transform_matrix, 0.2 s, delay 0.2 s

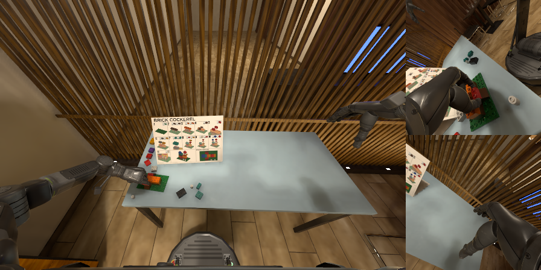R 395 -469 444, 0 0 -100, 100 0 0, 96, tips 15 -12 123, 21 106 124, 4 106 125, -13 107 122, -28 104 102. L 392 314 52, 14 -21 -97, 17 97 -19, 16, tips 15 -25 124, 15 -67 126, 6 -45 63, -10 -43 56, -22 -41 51. Base. Head 0 46. Camera 71 -1 759, 70 0 -72, 0 -100 0
right matrix: -0.001 1.000 -0.002 0.395 1.000 0.001 -0.001 -0.469 -0.001 -0.002 -1.000 0.444; gripper: 0.096; thumb: 0.015 -0.012 0.123; index: 0.021 0.106 0.124; middle: 0.004 0.106 0.125; ring: -0.013 0.107 0.122; little: -0.028 0.104 0.102
left matrix: -0.975 0.172 0.142 0.392 0.140 0.967 -0.212 0.314 -0.173 -0.187 -0.967 0.052; gripper: 0.016; thumb: 0.015 -0.025 0.124; index: 0.015 -0.067 0.126; middle: 0.006 -0.045 0.063; ring: -0.010 -0.043 0.056; little: -0.022 -0.041 0.051
base: 0.000 0.000 0.000
head: 0.000 0.801

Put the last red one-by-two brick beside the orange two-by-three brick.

right matrix: -0.001 1.000 -0.003 0.395 1.000 0.001 0.000 -0.469 0.000 -0.003 -1.000 0.444
left matrix: -0.975 0.171 0.142 0.392 0.139 0.968 -0.211 0.311 -0.174 -0.186 -0.967 0.050; gripper: 0.002; thumb: 0.015 -0.031 0.123; index: 0.016 -0.060 0.124; middle: 0.006 -0.044 0.066; ring: -0.010 -0.042 0.059; little: -0.021 -0.040 0.053
head: -0.001 0.800
